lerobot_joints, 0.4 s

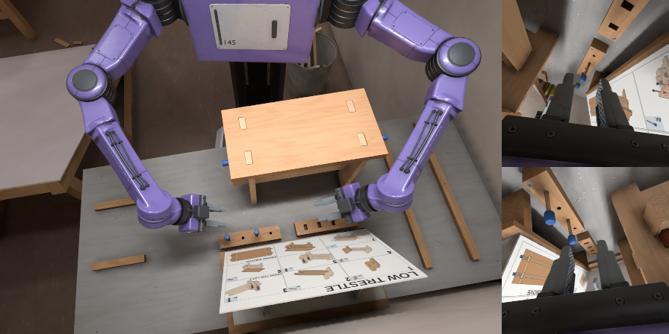R joints 83 33 79 70 -31 -71 -50, 573 -71 171, -12 63 -77, -99 -6 11, 32. L joints 83 60 77 88 -30 -63 -42, 541 216 176, 6 -69 -72, 92 33 -23, 32. Torso joints 766. Base. Camera 775 63 1031, -39 -6 -92, -6 100 -4
{"right_j1.pos": 82.7, "right_j2.pos": 32.6, "right_j3.pos": 79.4, "right_j4.pos": 70.2, "right_j5.pos": -30.7, "right_j6.pos": -71.3, "right_j7.pos": -49.6, "right_grip.pos": 34, "left_j1.pos": 83.2, "left_j2.pos": 60.4, "left_j3.pos": 77.3, "left_j4.pos": 88.0, "left_j5.pos": -30.2, "left_j6.pos": -62.9, "left_j7.pos": -42.0, "left_grip.pos": 34, "t1.pos": 766.3, "forward.pos": 0.0, "left.pos": 0.0, "turn_left.pos": 0.0}

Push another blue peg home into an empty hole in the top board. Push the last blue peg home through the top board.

{"right_j1.pos": 89.1, "right_j2.pos": 19.8, "right_j3.pos": 69.2, "right_j4.pos": 62.3, "right_j5.pos": -42.0, "right_j6.pos": -71.2, "right_j7.pos": -38.2, "right_grip.pos": 34, "left_j1.pos": 92.9, "left_j2.pos": 37.3, "left_j3.pos": 67.4, "left_j4.pos": 83.9, "left_j5.pos": -49.7, "left_j6.pos": -59.1, "left_j7.pos": -14.5, "left_grip.pos": 34, "t1.pos": 767.9, "forward.pos": 0.0, "left.pos": 0.0, "turn_left.pos": 0.0}
